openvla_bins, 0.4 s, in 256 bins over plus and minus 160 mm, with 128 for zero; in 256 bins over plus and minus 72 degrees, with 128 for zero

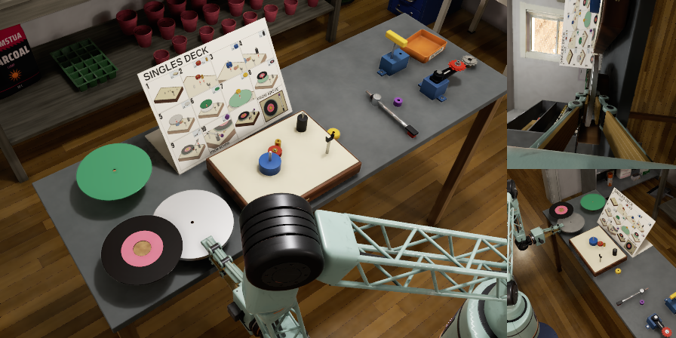R -113 207 1334, -58 -61 54, 0 66 75, 11. Camera 1207, 1 -64 -76

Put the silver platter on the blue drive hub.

130 128 127 132 126 130 0
